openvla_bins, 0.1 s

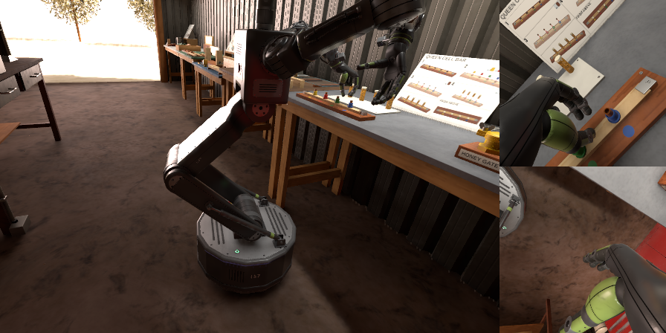R 363 -251 802, -84 53 -10, 51 84 20, 96, tips 15 -12 123, 21 106 124, 4 106 125, -13 107 122, -28 104 102. L 452 -339 1214, 5 88 46, -99 11 -10, 18, tips 15 -30 125, 24 -63 125, 7 -64 125, -10 -40 66, -21 -39 59. Base. Camera 1132, 5 -89 -45

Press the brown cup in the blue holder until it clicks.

128 128 128 128 128 128 255 128 128 128 128 128 128 128 128 128 128 128 128 128 128 128 130 130 124 128 128 128 51 128 128 128 128 128 128 128 128 128 128 128 128 128 128 128 128 128 128
